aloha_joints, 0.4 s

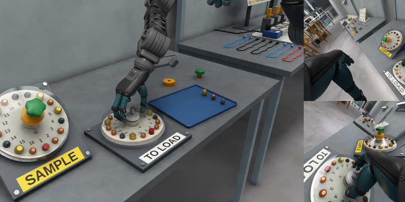R joints 21 29 -50 89 3 -59 58, 536 -159 77, 0 0 -100, 100 -8 0, 65, tips 15 6 124, 23 87 125, 6 87 125, -10 41 65. L joints 27 -7 -20 122 -11 -115 15, 499 94 436, 0 0 -100, -100 0 0, 96, tips 15 12 123, 21 -106 124, 4 -106 125, -13 -107 122. Torso joints 562. Base. Camera 1038 378 507, -65 -60 -47, -68 73 1
[0.472, -0.121, -0.357, 2.133, -0.191, -2.004, 0.255, 1.00, 0.015, 0.012, 0.123, 0.021, -0.106, 0.124, 0.004, -0.106, 0.125, -0.013, -0.107, 0.122, 0.362, 0.502, -0.879, 1.549, 0.060, -1.023, 1.004, 0.68, 0.015, 0.006, 0.124, 0.023, 0.087, 0.125, 0.006, 0.087, 0.125, -0.010, 0.041, 0.065, 0.562, 0.000, 0.000, 0.000]

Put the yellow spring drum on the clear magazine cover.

[0.471, -0.121, -0.357, 2.134, -0.191, -2.004, 0.255, 1.00, 0.015, 0.012, 0.123, 0.021, -0.106, 0.124, 0.004, -0.106, 0.125, -0.013, -0.107, 0.122, 0.349, 0.538, -0.857, 1.654, 0.073, -1.101, 1.005, 0.69, 0.015, 0.006, 0.124, 0.023, 0.087, 0.125, 0.006, 0.088, 0.125, -0.010, 0.040, 0.066, 0.562, 0.000, 0.000, 0.000]
